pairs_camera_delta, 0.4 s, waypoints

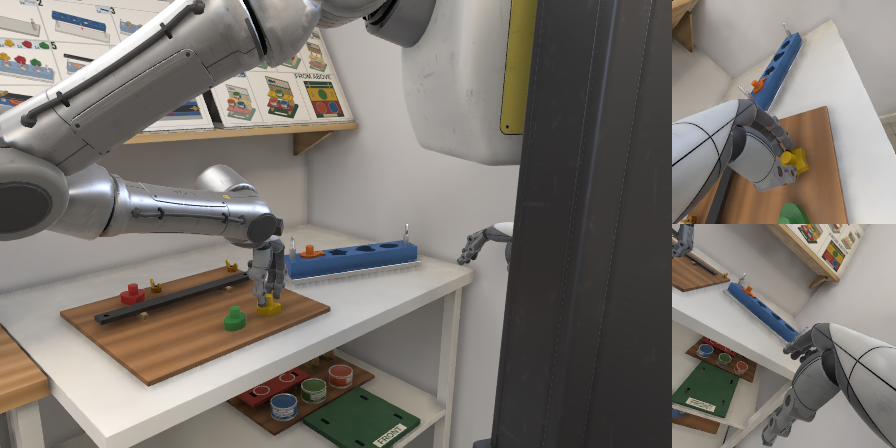R 295 101 1024, -22 84 50, -55 -53 65, 104, tips 9 -10 133, 25 112 135, 7 113 135, -11 113 131. L -125 128 956, -2 97 26, -32 24 -92, 21, tips 15 -31 134, 26 -70 135, 7 -68 135, -11 -44 71. Base. Camera 415, 2 -97 -25

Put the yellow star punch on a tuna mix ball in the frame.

R: position x=+0 y=+0 z=+0 rotation rx=-0.1 ry=-0.1 rz=+0.1 index index_x=+0 index_y=+0 index_z=+0 middle middle_x=+0 middle_y=+0 middle_z=+0 ring ring_x=+0 ring_y=+0 ring_z=+0 | L: position x=+0 y=+0 z=+0 grip=-10 thumb thumb_x=+1 thumb_y=-5 thumb_z=+0 index index_x=+0 index_y=+6 index_z=+0 middle middle_x=+0 middle_y=+7 middle_z=+0 ring ring_x=+0 ring_y=+0 ring_z=-1 | base forward=+0 left=+0 turn_left=+0.0
